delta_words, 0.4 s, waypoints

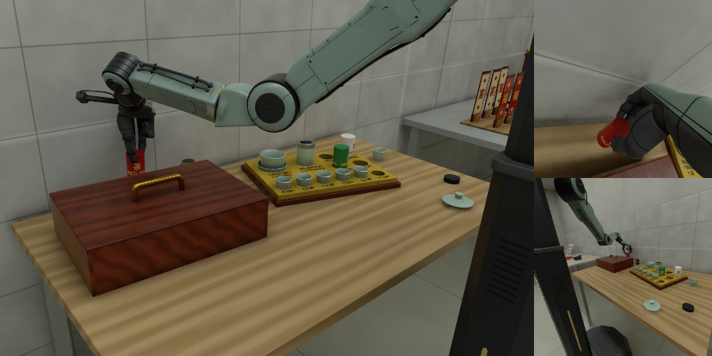R -327 419 1120, -1 100 4, -6 -4 100, 38, tips 19 27 148, 32 83 150, 8 84 149, -14 51 68. Base. Camera 555, 1 40 92, 100 -3 0

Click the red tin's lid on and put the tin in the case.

R right 80 up 81 away 12 cw 2 close 15t504536489i497482495m500483494r500499501 B500500500
